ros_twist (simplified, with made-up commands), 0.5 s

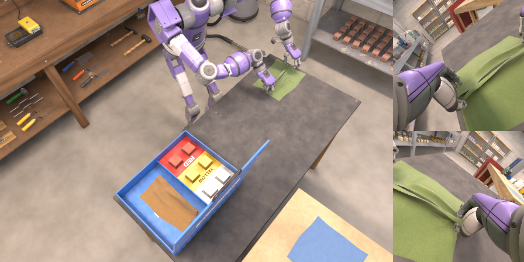R 451 196 14, 1 0 -100, 98 22 1, 1, tips 16 40 122, 23 55 124, 6 57 124, -10 43 56. L 395 416 31, 1 0 -100, -98 -21 -1, 42, tips 15 -18 125, 24 -76 125, 6 -76 125, -10 -40 66. Base. Camera 1214 -686 1300, -49 26 -83, 54 84 -6

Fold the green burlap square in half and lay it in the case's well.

right_twist: {linear: {x: 0.001, y: 0.000, z: 0.008}, angular: {x: 0.00, y: 0.00, z: 0.00}}
right_gripper: {position: 0.000}
right_thumb: {thumb_x: 0.000, thumb_y: 0.000, thumb_z: 0.002}
right_index: {index_x: -0.001, index_y: -0.003, index_z: 0.001}
right_middle: {middle_x: 0.000, middle_y: -0.003, middle_z: 0.000}
right_ring: {ring_x: 0.000, ring_y: 0.000, ring_z: 0.000}
left_twist: {linear: {x: 0.001, y: 0.000, z: 0.005}, angular: {x: 0.00, y: 0.00, z: 0.00}}
left_gripper: {position: 0.046}
left_thumb: {thumb_x: 0.000, thumb_y: 0.000, thumb_z: 0.000}
left_index: {index_x: 0.000, index_y: 0.000, index_z: 0.000}
left_middle: {middle_x: 0.000, middle_y: 0.000, middle_z: 0.000}
left_ring: {ring_x: 0.000, ring_y: 0.000, ring_z: 0.000}
cmd_vel: {linear: {x: 0.000, y: 0.000}, angular: {z: 0.000}}
